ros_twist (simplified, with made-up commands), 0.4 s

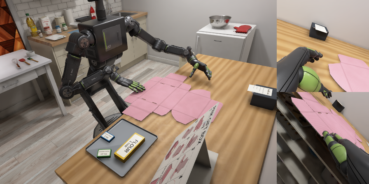R 263 -47 802, 22 8 -97, 89 39 24, 30, tips 55 104 74, 27 144 96, 5 155 100, -17 145 98, -39 120 89. L 631 242 904, 30 -81 -50, -95 -29 -8, 96, tips 15 12 123, 21 -106 124, 4 -106 125, -13 -107 122, -28 -104 102. Base. Camera 1023 -828 1519, -56 62 -55, 78 63 -7

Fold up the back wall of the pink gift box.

right_twist: {linear: {x: 0.001, y: 0.000, z: -0.035}, angular: {x: 0.01, y: -0.02, z: 0.00}}
right_gripper: {position: 0.031}
right_thumb: {thumb_x: 0.000, thumb_y: 0.000, thumb_z: 0.000}
right_index: {index_x: 0.000, index_y: 0.000, index_z: 0.000}
right_middle: {middle_x: -0.003, middle_y: 0.005, middle_z: -0.006}
right_ring: {ring_x: -0.003, ring_y: 0.001, ring_z: -0.001}
right_little: {little_x: 0.000, little_y: 0.000, little_z: 0.000}
left_twist: {linear: {x: 0.112, y: -0.007, z: -0.008}, angular: {x: -0.64, y: -0.22, z: 0.18}}
left_gripper: {position: 0.096}
left_thumb: {thumb_x: 0.000, thumb_y: 0.000, thumb_z: 0.000}
left_index: {index_x: 0.000, index_y: 0.000, index_z: 0.000}
left_middle: {middle_x: 0.000, middle_y: 0.000, middle_z: 0.000}
left_ring: {ring_x: 0.000, ring_y: 0.000, ring_z: 0.000}
left_little: {little_x: 0.000, little_y: 0.000, little_z: 0.000}
cmd_vel: {linear: {x: 0.000, y: 0.000}, angular: {z: 0.000}}
